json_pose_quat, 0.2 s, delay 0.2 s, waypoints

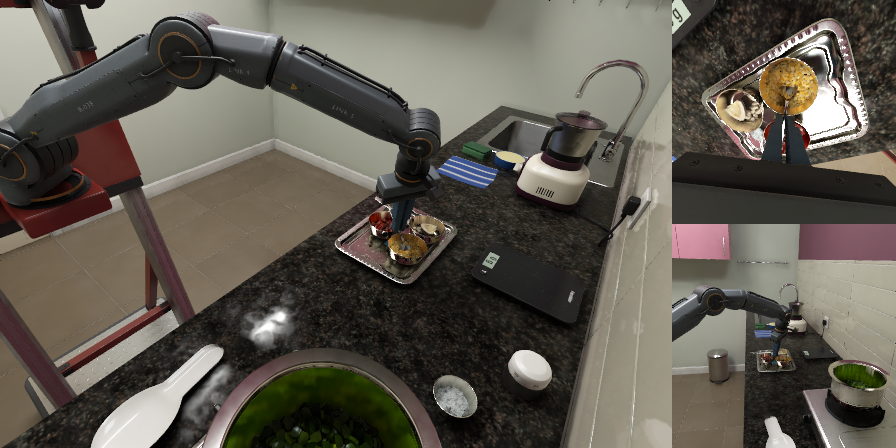R 648 514 60, -12 24 -96, -59 -80 -12, 6. Camera 933 -148 565, -47 66 -59, 78 62 6
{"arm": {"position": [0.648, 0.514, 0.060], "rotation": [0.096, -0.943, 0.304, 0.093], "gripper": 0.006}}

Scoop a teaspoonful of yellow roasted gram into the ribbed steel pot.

{"arm": {"position": [0.652, 0.511, 0.057], "rotation": [0.072, -0.951, 0.300, 0.000], "gripper": 0.000}}
